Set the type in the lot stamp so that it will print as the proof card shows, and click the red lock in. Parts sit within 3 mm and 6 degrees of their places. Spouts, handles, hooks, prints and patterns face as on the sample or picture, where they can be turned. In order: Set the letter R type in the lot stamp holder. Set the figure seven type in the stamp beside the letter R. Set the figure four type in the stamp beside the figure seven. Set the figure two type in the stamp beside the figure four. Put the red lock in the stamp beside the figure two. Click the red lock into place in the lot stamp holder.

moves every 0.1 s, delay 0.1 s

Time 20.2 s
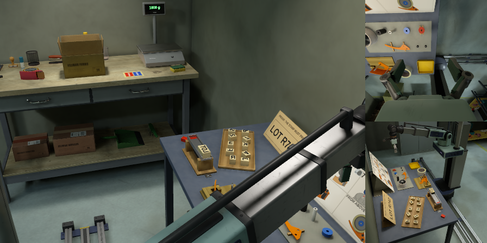C526 R609632418500600500531500405096e589582405

hold
B500503503
B500513512
B501526524
B501539536
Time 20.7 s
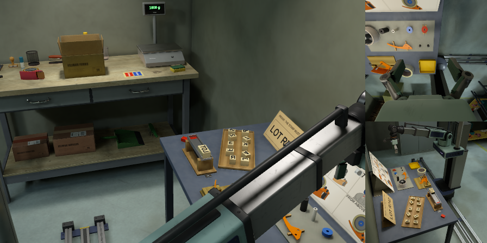C526 R606632424500600500533500405096e588582408

B502549546
B505557554
B508562559
B510565561
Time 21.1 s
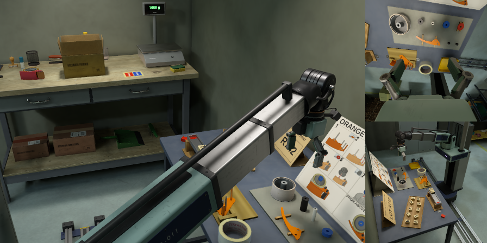C526 R584632466500600500546500411096e570582444

B513564561
B515560559
B516553553
B516544545
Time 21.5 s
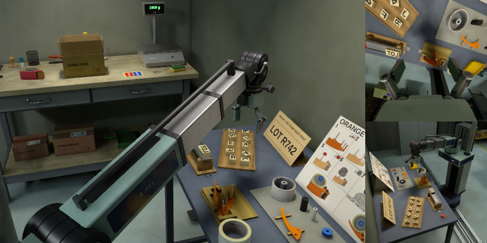C526 R552633515500600500560500420096e541582491

B513534535
B509522523
B505510511
hold
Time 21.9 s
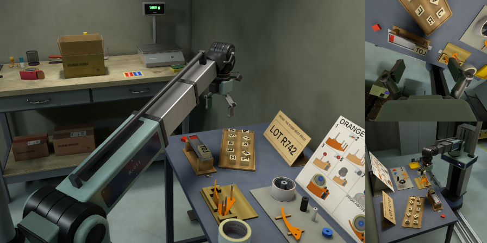C526 R534632539500600500568499426096e522582518

hold
hold
hold
hold
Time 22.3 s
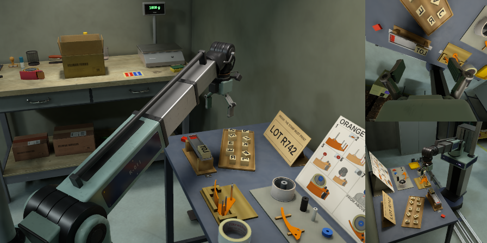C526 R535632538500600500567500426096e522582518

R505508502500503500460
R511518505500507500460
R518532508500518500460
R523541510500529500460
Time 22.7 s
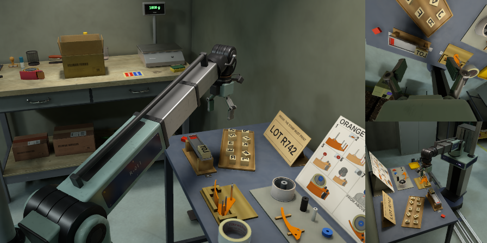C526 R537636539500600500564500423080e523585519

R526549511500539500476
R526554511500544500500
R524559510500545500500
R521562509500542500500
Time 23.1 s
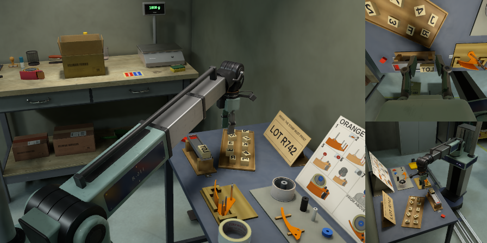C526 R545653543500600500523500403044e531598523

R517561507500532500500
R512557505501521500500
R507544503501510499500
R503531501
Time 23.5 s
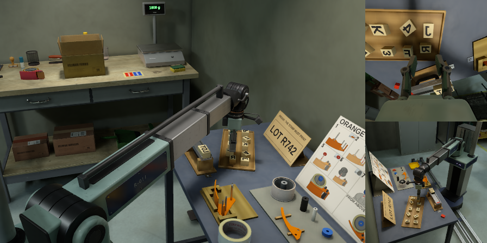C526 R551674545499600500486500401044e537617525

R501516500500501499500
R500508500
hold
hold
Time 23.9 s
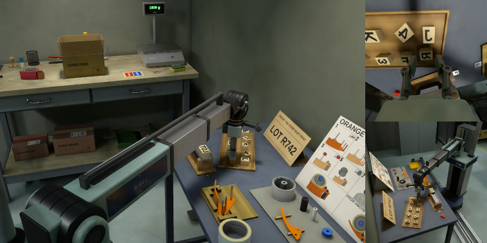C526 R552680546500600500485500401044e537624525

hold
hold
hold
R500499499
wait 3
R501508500
R501515500500499501500
